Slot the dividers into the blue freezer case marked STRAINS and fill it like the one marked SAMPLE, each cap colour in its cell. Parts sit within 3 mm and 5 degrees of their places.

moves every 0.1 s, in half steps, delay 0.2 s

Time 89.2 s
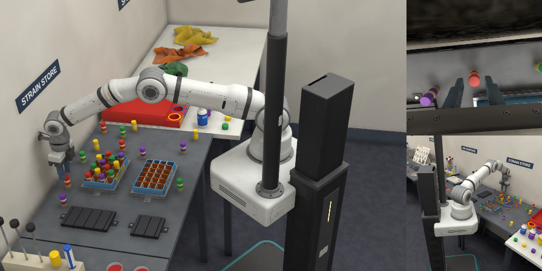C535 R363782604493600502522500597037e453688600

R500516500
R500510500
R500506500
hold
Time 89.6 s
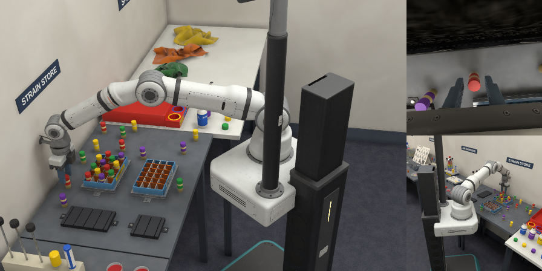C535 R363785604493600502522500597037e453691600

hold
hold
R501498499499502501479
hold
R500500500500500500500
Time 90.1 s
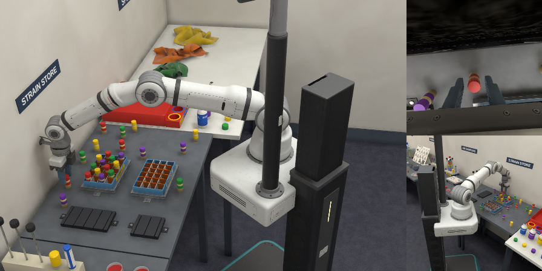C535 R363786604493600502522500597037e452691600

hold
R500500500
hold
R500498500
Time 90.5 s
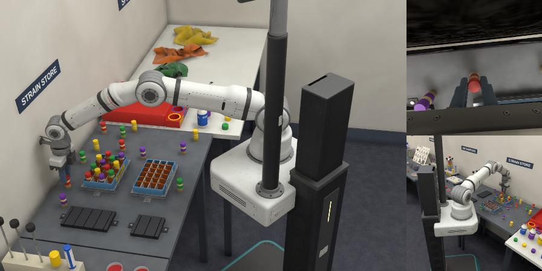C535 R363786604493600502523500597021e452691600

R500496500500500500492
R500488500
R501482501
R506466500
R514446498
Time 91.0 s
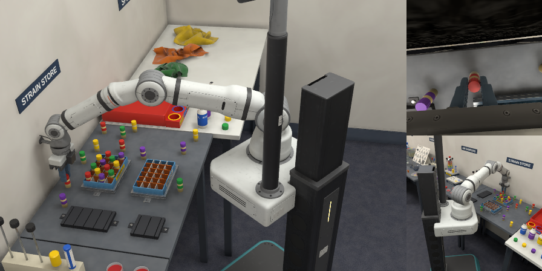C535 R363785604493600502523500597021e453691600

R530428494
R551420491
R575428487
R598444485
